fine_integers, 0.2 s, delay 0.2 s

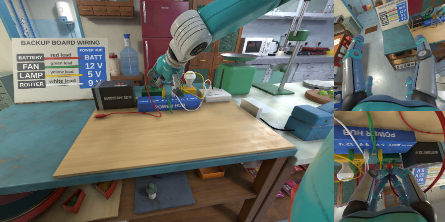R 505 -388 134, 72 -24 -65, 68 40 61, 6, tips 0 -9 123, 9 0 124, 0 10 120, -10 0 120. L 341 367 429, 72 -48 -50, -29 -86 42, 126, tips 0 73 123, 73 0 123, 0 -73 123, -73 0 123. Base. Head -44 28. Camera 142 -63 270, 64 -61 -47, -69 -72 0
50531,-38781,13386,13450,18661,3180,582,0,-887,12322,898,0,12377,0,1034,12019,-1021,0,11982,34072,36746,42918,23419,-998,11536,12610,0,7273,12311,7280,0,12308,0,-7280,12308,-7279,0,12308,0,0,0,-7671,4884

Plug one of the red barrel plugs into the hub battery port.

53804,-38238,12377,14775,16569,684,0,0,-309,12009,478,0,12194,0,-2001,9297,1998,0,9257,34090,36764,42930,23415,-998,11529,12610,0,7273,12311,7282,0,12307,0,-7282,12307,-7282,0,12307,0,-1,-1,-7645,4881
